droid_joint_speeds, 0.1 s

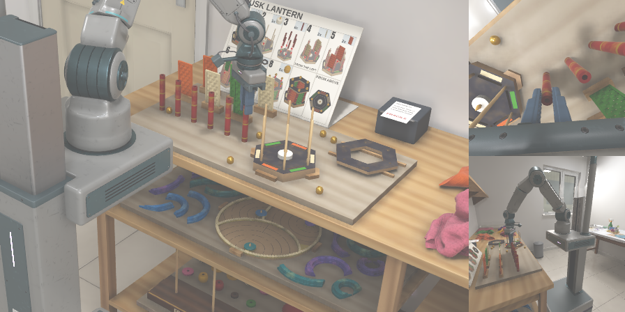R joints -24 46 -47 115 52 42 -26, 504 -99 118, 0 0 -100, 50 87 0, 15. Torso joints 587. Base. Camera -1045 -1118 1027, 72 49 -50, 58 -81 5

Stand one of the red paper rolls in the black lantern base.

[-0.04, -0.05, -0.06, 0.00, -0.06, 0.05, 0.05, 0.92, 0.001, 0.000, 0.000, 0.00]
